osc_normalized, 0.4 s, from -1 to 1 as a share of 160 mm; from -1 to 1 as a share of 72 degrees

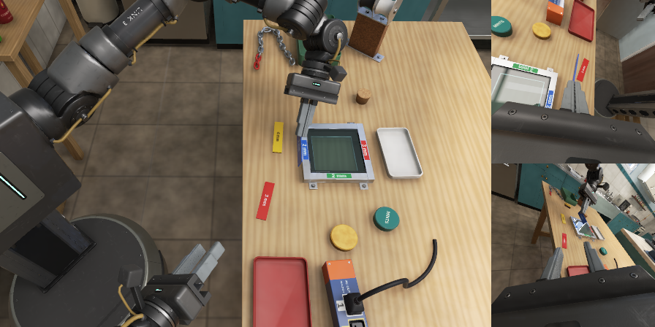R 494 212 166, -13 95 -30, 65 31 69, 40. L 466 563 123, 28 -68 -68, -80 -56 22, 1. Camera 662 93 767, -32 42 -85, 79 62 1

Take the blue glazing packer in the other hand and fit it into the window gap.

[0.000, 0.000, 0.000, 0.000, 0.000, 0.000, 0.27, -0.003, 0.271, -0.267, 0.087, -0.109, 0.033, 0.99]
